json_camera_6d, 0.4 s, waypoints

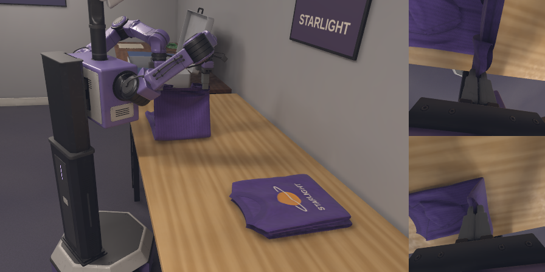R 3 -237 1552, -4 94 35, 28 35 -89, 5. L -206 -223 1492, -4 93 35, 28 35 -89, 7. Base. Camera 1494, 6 -90 -42
{"right": {"position": [0.003, -0.237, 1.552], "rotation": [0.959, -0.064, 0.277, 0.281, 0.347, -0.895], "gripper": 0.005}, "left": {"position": [-0.206, -0.223, 1.492], "rotation": [0.959, -0.062, 0.276, 0.280, 0.350, -0.894], "gripper": 0.007}, "base": [0.000, 0.000, 0.000]}

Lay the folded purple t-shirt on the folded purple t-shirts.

{"right": {"position": [-0.026, -0.254, 1.646], "rotation": [0.959, -0.064, 0.275, 0.282, 0.289, -0.915], "gripper": 0.002}, "left": {"position": [-0.235, -0.239, 1.587], "rotation": [0.958, -0.063, 0.279, 0.285, 0.292, -0.913], "gripper": 0.005}, "base": [0.000, 0.000, 0.000]}
